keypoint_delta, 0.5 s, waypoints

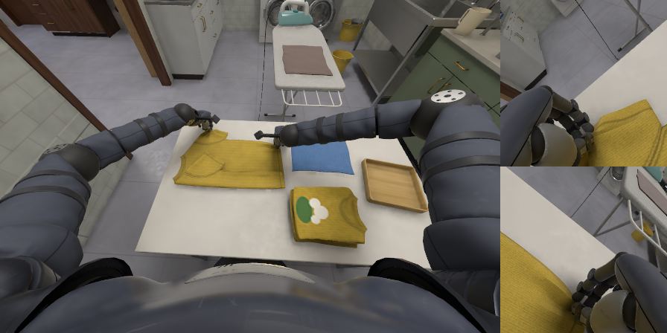R 119 570 479, 0 100 7, 5 -7 100, 0, tips 17 44 122, 22 58 126, 4 55 124, -12 51 122, -28 53 109. L -195 566 567, 0 100 7, -14 7 -99, 0, tips 18 -48 121, 22 -61 125, 4 -56 124, -13 -55 122, -28 -57 110. Base. Head 0 57. Camera 591, 0 84 54, 100 0 0

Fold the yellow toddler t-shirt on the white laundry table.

R499489492501501510501499509t502522489i498483493m500494497r500500500l500500500 L499485492502499509502497509t500484492i499514495m500506497r500500500l500501500 B500500500 E499500
